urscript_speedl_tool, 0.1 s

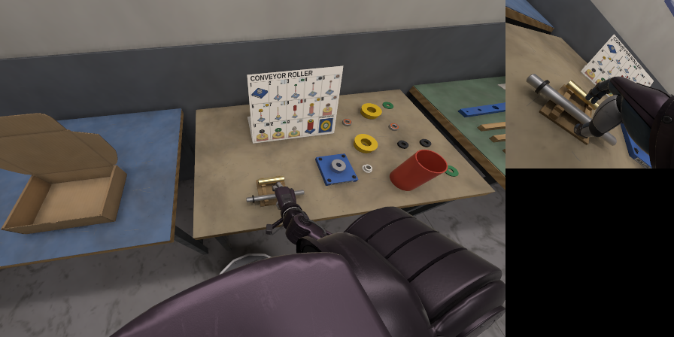R 90 627 261, -5 94 35, -14 -35 93, 48, tips 13 9 105, 20 69 105, 5 70 105, -9 34 55, -18 32 50. Base. Camera 694, 0 85 53, 100 0 0

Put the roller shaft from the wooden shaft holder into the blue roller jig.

speedl(in_tool([0.000, 0.000, 0.000, 0.00, 0.00, 0.00]), a=5)
rq_move(172)
set_thumb([0.000, 0.018, -0.005])
set_index([0.000, -0.018, -0.005])
set_middle([0.000, -0.015, -0.005])
set_ring([0.000, 0.000, 0.000])
set_little([0.000, 0.000, 0.000])
set_base([0.000, 0.000, 0.00])
